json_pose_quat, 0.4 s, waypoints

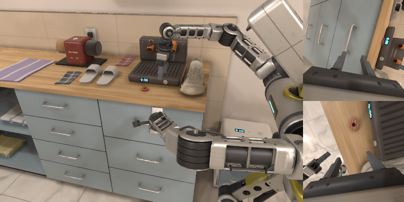R 546 -273 375, 10 -1 -100, -6 -100 0, 77. L 549 -106 216, 30 -78 -55, 4 -56 83, 45. Camera 332 706 815, 23 -83 -51, -97 -26 -2
{"right": {"position": [0.546, -0.273, 0.375], "rotation": [0.004, 0.998, -0.030, 0.049], "gripper": 0.077}, "left": {"position": [0.549, -0.106, 0.216], "rotation": [0.459, 0.875, 0.089, 0.127], "gripper": 0.045}}

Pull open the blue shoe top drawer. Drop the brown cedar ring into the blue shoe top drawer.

{"right": {"position": [0.604, -0.289, 0.350], "rotation": [0.002, 0.997, -0.038, 0.070], "gripper": 0.073}, "left": {"position": [0.580, -0.133, 0.153], "rotation": [0.542, 0.818, 0.104, 0.159], "gripper": 0.042}}
